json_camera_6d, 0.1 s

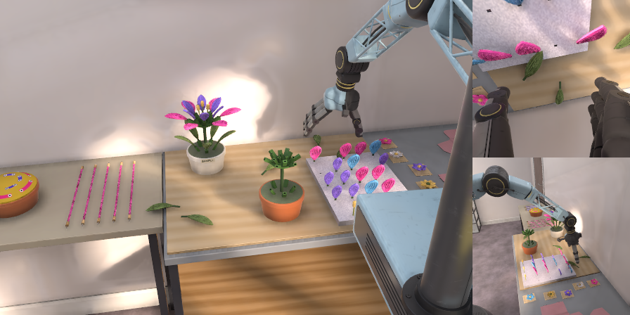R 335 -99 1629, -7 73 68, -99 -12 2, 152, tips 0 -92 176, 30 90 178, 0 90 178, -30 90 178. Camera 864, -3 -86 -51
{"arm": {"position": [0.335, -0.099, 1.629], "rotation": [-0.094, 0.677, -0.730, -0.993, -0.117, 0.019], "gripper": 0.152, "thumb": [0.000, -0.092, 0.176], "index": [0.030, 0.090, 0.178], "middle": [0.000, 0.090, 0.178], "ring": [-0.030, 0.090, 0.178]}}

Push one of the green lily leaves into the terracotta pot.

{"arm": {"position": [0.327, -0.085, 1.651], "rotation": [-0.100, 0.682, -0.725, -0.990, -0.141, 0.004], "gripper": 0.152, "thumb": [0.000, -0.092, 0.176], "index": [0.030, 0.090, 0.178], "middle": [0.000, 0.090, 0.178], "ring": [-0.030, 0.090, 0.178]}}
